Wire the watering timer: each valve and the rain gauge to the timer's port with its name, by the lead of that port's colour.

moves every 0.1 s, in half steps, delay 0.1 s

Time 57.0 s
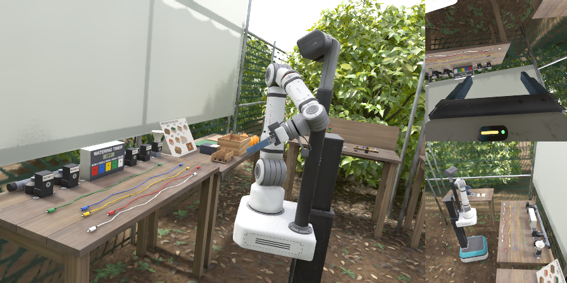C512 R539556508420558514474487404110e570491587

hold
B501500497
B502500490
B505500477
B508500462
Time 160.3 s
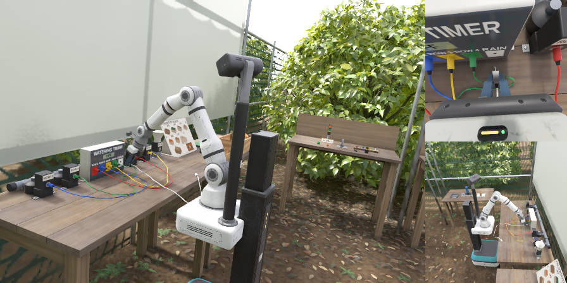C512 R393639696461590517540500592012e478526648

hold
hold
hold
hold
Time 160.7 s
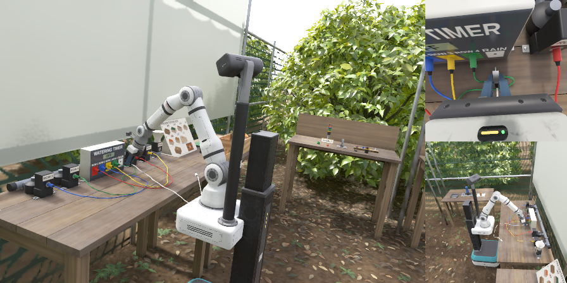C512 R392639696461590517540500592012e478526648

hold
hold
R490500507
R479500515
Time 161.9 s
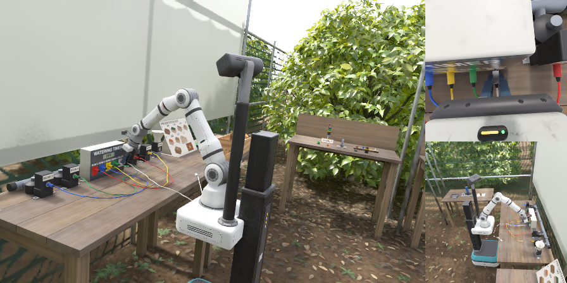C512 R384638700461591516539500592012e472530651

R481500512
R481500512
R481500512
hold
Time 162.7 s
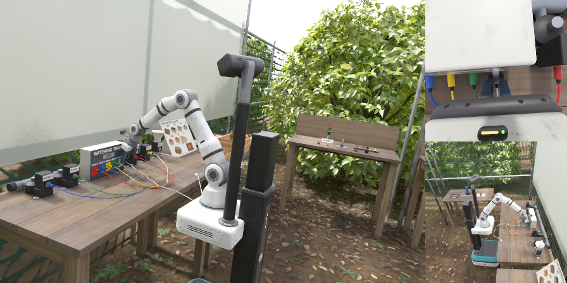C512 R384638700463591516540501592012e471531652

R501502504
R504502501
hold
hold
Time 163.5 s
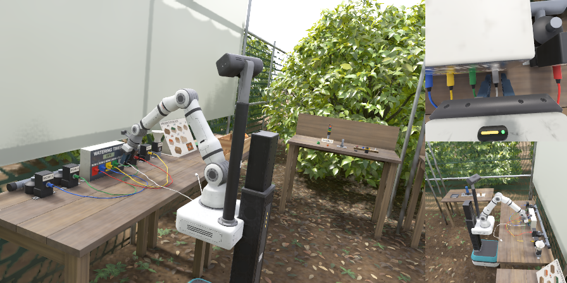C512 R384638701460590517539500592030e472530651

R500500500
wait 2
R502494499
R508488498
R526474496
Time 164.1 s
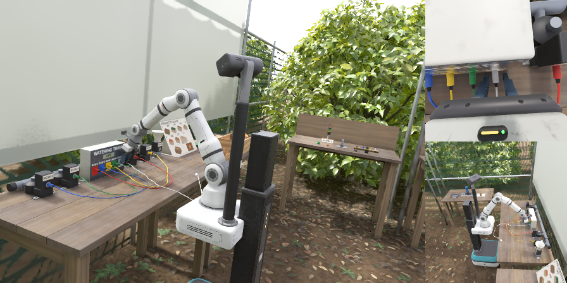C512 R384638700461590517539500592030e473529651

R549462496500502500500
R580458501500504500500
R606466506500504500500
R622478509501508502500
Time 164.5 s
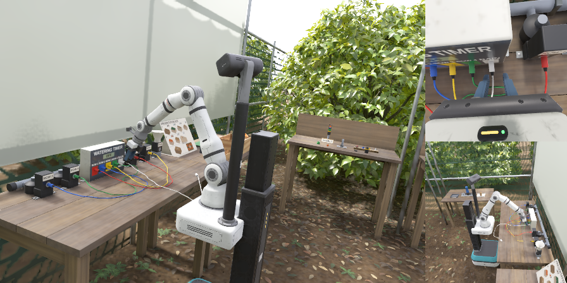C512 R396631701461590518541500591030e485522646

R629486511501512504500
R629492511503514503500
R630496515503514503500
R628500516503514503500
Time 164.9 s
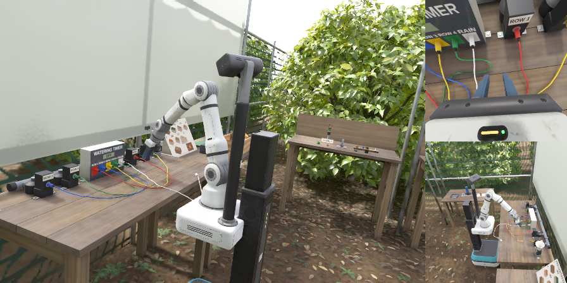C512 R422628703460589522548500588030e501516640

R630502515503516503500
R630504515503518503500
R630506517502518501500
R629510520502516501500
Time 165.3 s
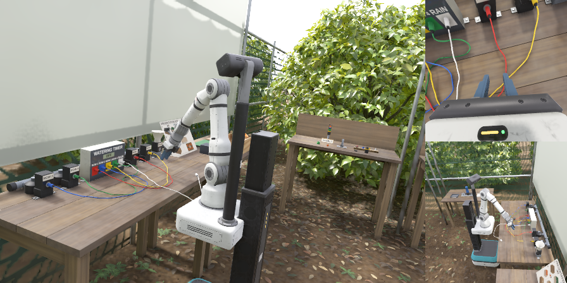C512 R449628707460587528558500582030e513513633

R629512518503514503500
R629514518503514503500
R625518519502514501500
R612522518502510501500
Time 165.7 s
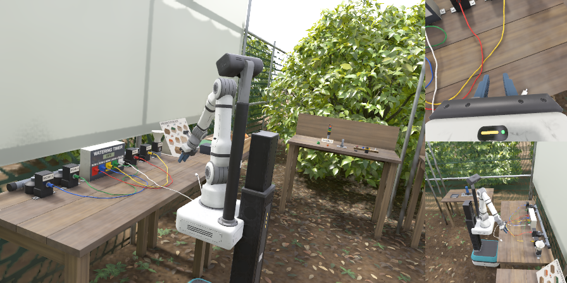C512 R475630711461586534566500575030e519512629

R598526514502508499500
R572528512
R546528507
R521522506
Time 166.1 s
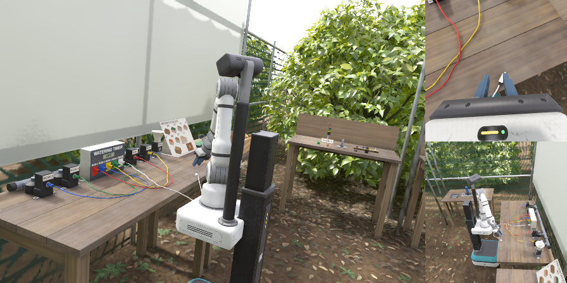C512 R493635713462585536569500572030e520513634

R507514504500500500500
hold
R500502500
hold
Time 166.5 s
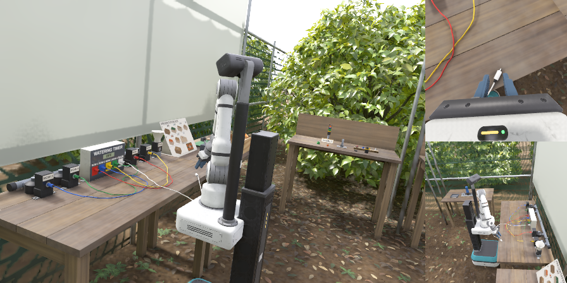C512 R495638714462585536569500572030e520513636

hold
R499508502
R496520507
R495542510500502500500
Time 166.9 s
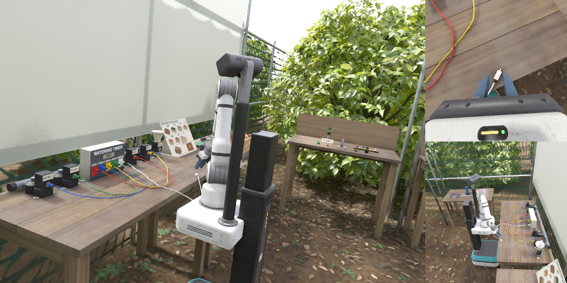C512 R495639714462585536569500572030e520513638

R493556512500504500500
R495554510
R497542505
R500526500
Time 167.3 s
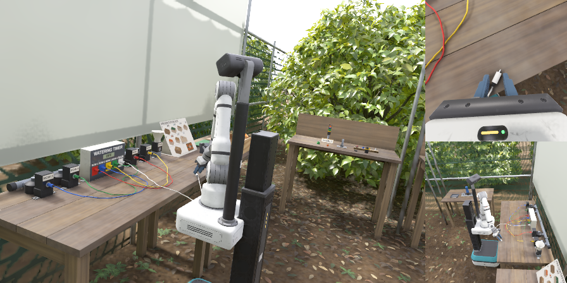C512 R494649716463585537570500571030e519517651

R500514500
hold
hold
R500506500500500500470
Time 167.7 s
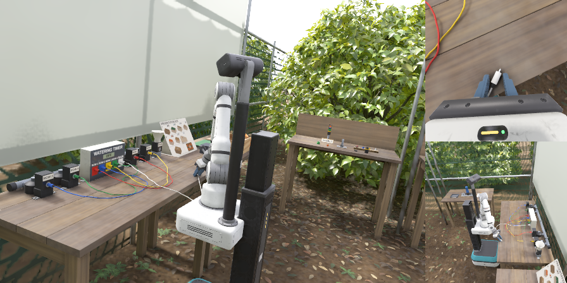C512 R494651716462585537570500571030e519517653

hold
hold
hold
hold
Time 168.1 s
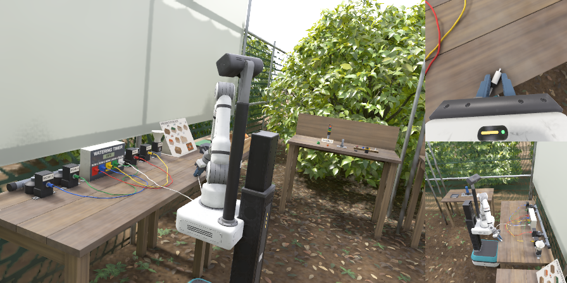C512 R493651715462585537570501571015e519517653

hold
hold
hold
R501504504
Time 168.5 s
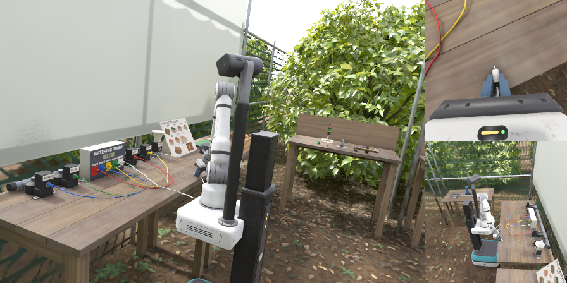C512 R493651715462585537570501571013e519517653

R501498504
R502486506
R495458510
R489432518
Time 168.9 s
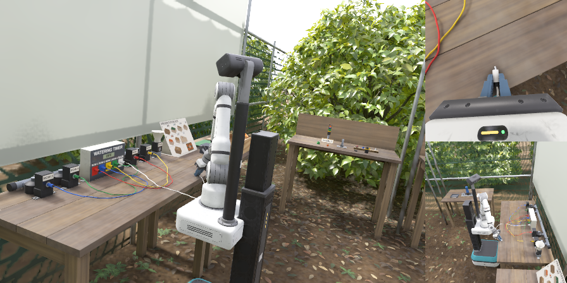C512 R494649716462585537570500571013e519516649

R472422546499496498500
R455426578499490498500
R441442601500486500500
R435458609501484502500
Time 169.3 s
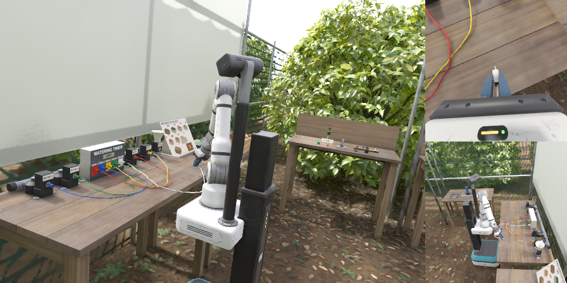C512 R486634728462585535567499574013e517515646

R430472613501482502500
R428482616500480500500
R426492616500480500500
R426498614501480502500
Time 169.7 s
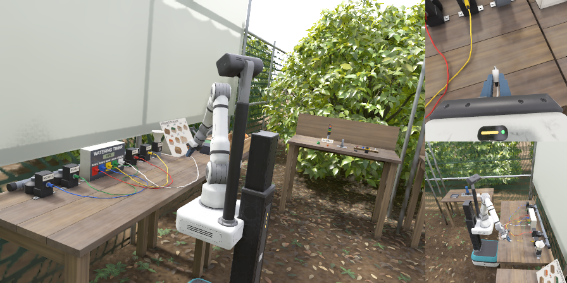C512 R472629751457585529556500583013e512522664

R423506613501480502500
R423510611501482502500
R422518607502484501500
R422524601502486501500
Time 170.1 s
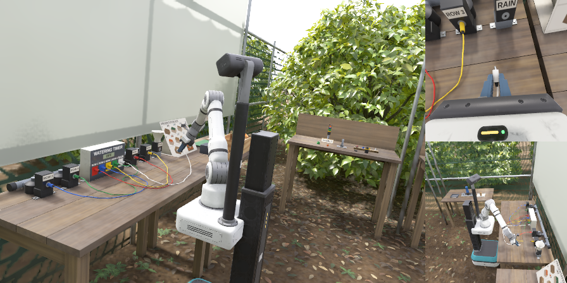C512 R456631774453585523545501589013e504536684

R428528586
R435530568501496502500
R447524547
R461518529
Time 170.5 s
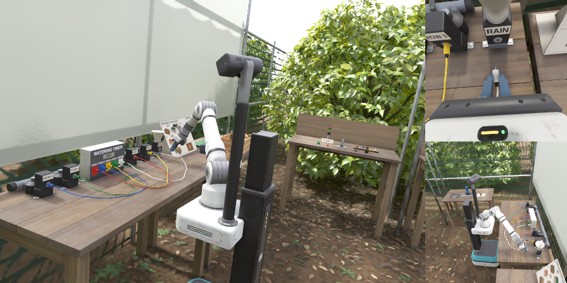C512 R441636790452585521540500592013e496551696

R477508515
R489502505
hold
R498500501
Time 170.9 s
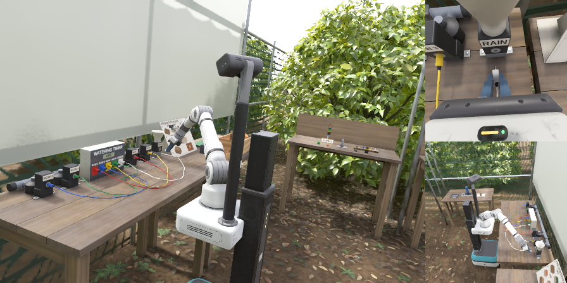C512 R437638793451585521540500592013e494554698

hold
hold
hold
R488500510499500496500
R477500520498500494500
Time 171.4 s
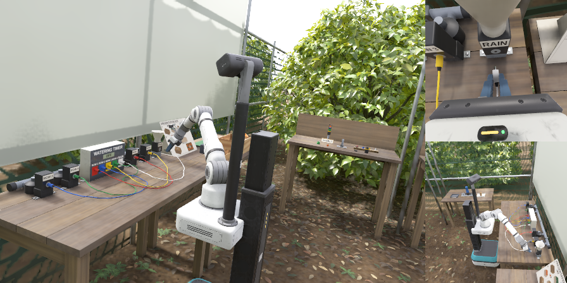C512 R436638793451585521540500592012e494555698

R467502522498500494500
R470500519
R477498513
R482500510500500500500
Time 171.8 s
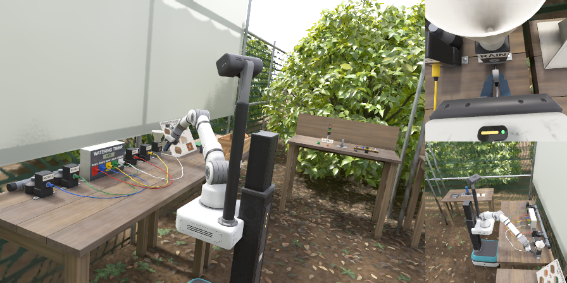C512 R430638797454587520540500592012e490562702

R485498507
R485500507
R484498509
R484498511
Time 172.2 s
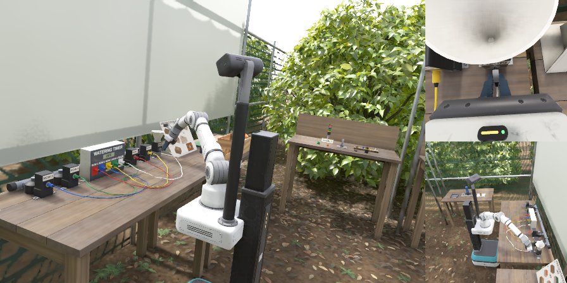C512 R427638798454587519539500592013e488565703

R483498512
R483498512
R483498512
hold
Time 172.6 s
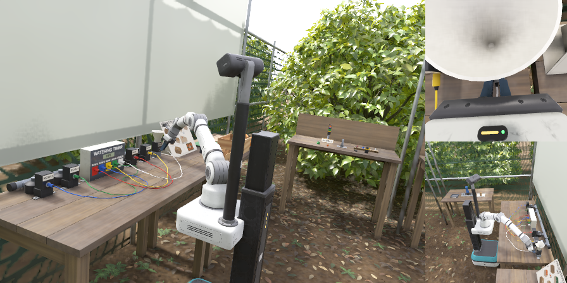C512 R426638798455588518539501592012e487567703

hold
R494500508
R503500503
R505500503
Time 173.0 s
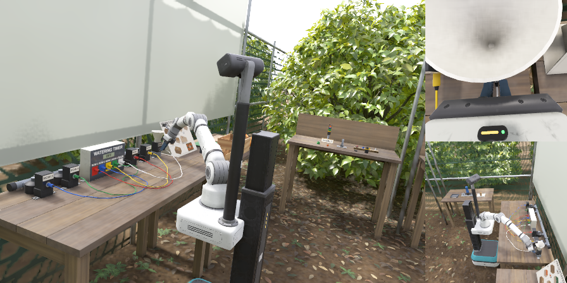C512 R426638798455587519539500592012e488565703

hold
hold
R505498503500502500518
hold
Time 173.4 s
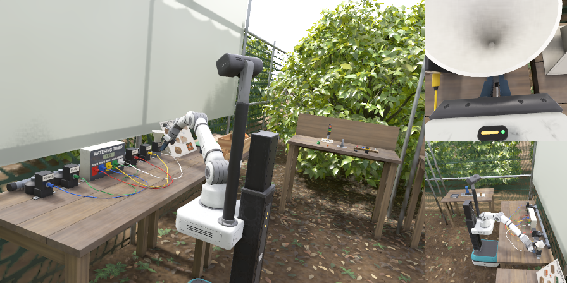C512 R426639798454587519539500592013e488565703

hold
hold
hold
hold
R502494499500500500540
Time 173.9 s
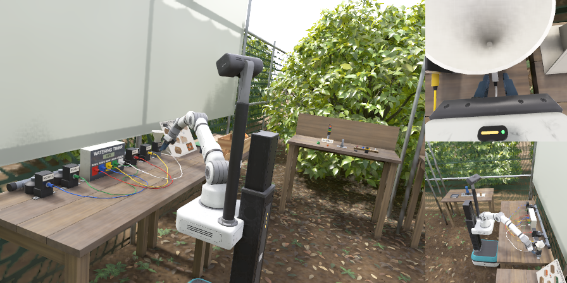C512 R427638799454587520540500592030e488565703

R507488496500500500540
R520470492500500500540
R535454483500500500540
R557444474500500500540
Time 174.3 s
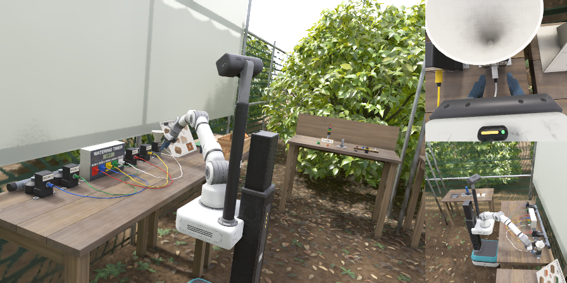C512 R431633797454587520540500592056e491560700

R575446465500500500540
R588452461500500500540
R594460457500498500536
R596468457
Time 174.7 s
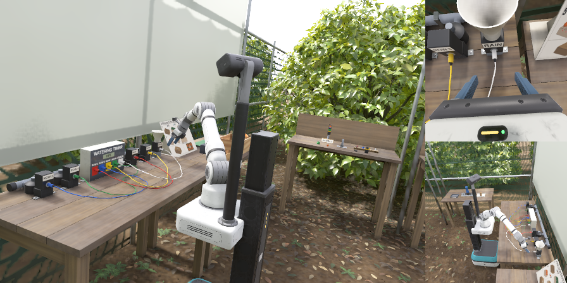C512 R448623790454586520540500592092e500545692

R597472456
R597474456
R594478457
R581482463
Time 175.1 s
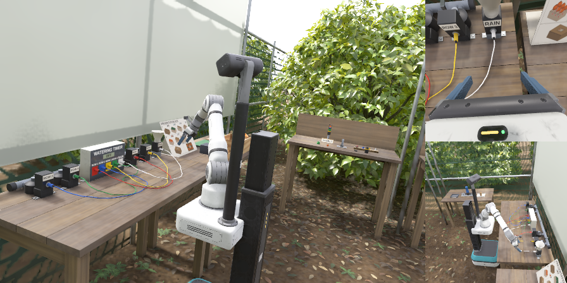C512 R468618781454586520539500592110e510534683

R564488470
R540494482
R520498492
R505498496
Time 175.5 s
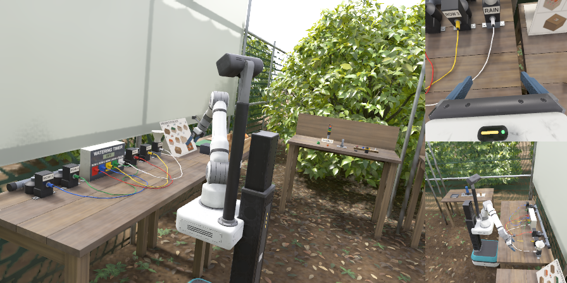C512 R477616777454586520539500592110e515530678

hold
hold
hold
hold
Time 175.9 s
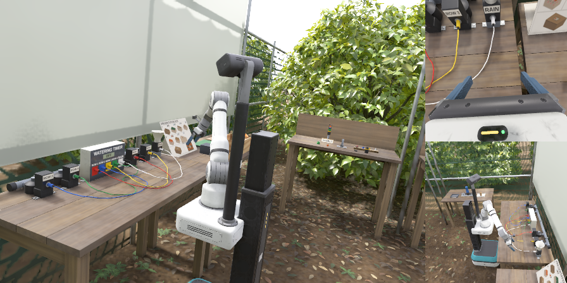C512 R477616777454587520539500592110e515530678

hold
hold
hold
hold
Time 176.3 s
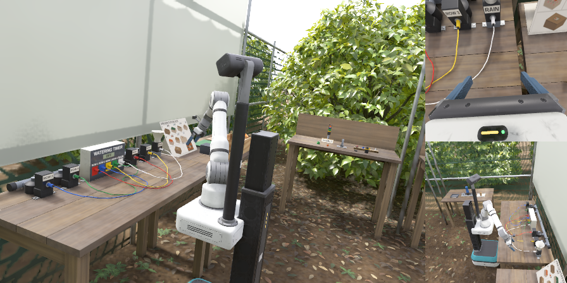C512 R477616777454587520539500592110e515530678

hold
hold
hold
hold
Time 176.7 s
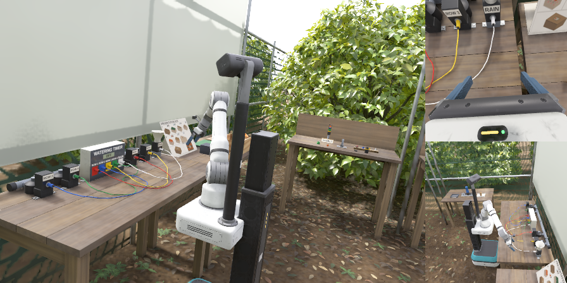C512 R477616777454587520539500592110e515530678

done
